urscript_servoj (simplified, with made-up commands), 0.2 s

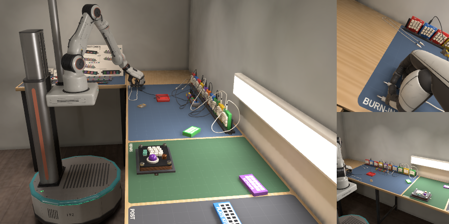R joints -50 26 124 88 -25 -25, 467 402 -2, 0 21 -98, 100 -2 -1, 0, tips 25 53 154, 27 76 157, 9 62 97, -14 58 87, -30 57 79. Torso joints 498. Base. Camera 420 -1955 659, 12 93 -35, 99 -12 1
servoj([-0.8776, 0.4569, 2.1707, 1.5379, -0.4338, -0.4437])
rq_move(255)
set_thumb([0.025, 0.053, 0.154])
set_index([0.027, 0.076, 0.157])
set_middle([0.009, 0.062, 0.097])
set_ring([-0.014, 0.058, 0.087])
set_little([-0.030, 0.057, 0.079])
set_torso([0.498])
set_base([0.000, 0.000, 0.0000])

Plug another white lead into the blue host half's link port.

servoj([-0.8792, 0.4497, 2.1724, 1.5528, -0.4358, -0.4581])
set_thumb([0.025, 0.056, 0.153])
set_index([0.027, 0.073, 0.155])
set_middle([0.008, 0.062, 0.098])
set_ring([-0.014, 0.058, 0.086])
set_little([-0.030, 0.057, 0.078])
set_base([0.000, 0.000, 0.0001])
